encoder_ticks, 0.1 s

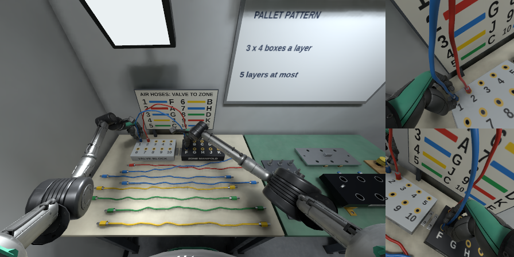R joints 46 10 -56 70 22 -59 50, 575 35 84, -2 18 -98, 100 8 -1, 3, tips 15 36 124, 24 52 125, 6 56 126, -10 42 60, -22 40 55. L joints 41 18 -1 52 34 -62 -15, 635 318 87, -4 -19 -98, -100 8 3, 19, tips 15 -30 124, 24 -64 125, 6 -64 125, -10 -40 66, -21 -39 59. Torso joints 400. Base. Head 0 40. Camera 90 0 617, 76 0 -65, 0 -100 0
2573,2158,1406,2846,2301,1372,2613,3,15,36,124,24,52,125,6,56,126,-10,42,60,-22,40,55,2519,2256,2036,2643,2435,1338,1878,19,15,-30,124,24,-64,125,6,-64,125,-10,-40,66,-21,-39,59,400,0,0,2048,2048,2504

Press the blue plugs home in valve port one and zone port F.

2574,2158,1407,2847,2301,1370,2612,0,15,40,123,23,51,124,6,53,124,-10,42,60,-21,40,55,2519,2256,2036,2643,2435,1338,1877,20,15,-29,124,24,-64,125,6,-64,125,-10,-40,65,-21,-39,59,400,0,0,2048,2049,2504
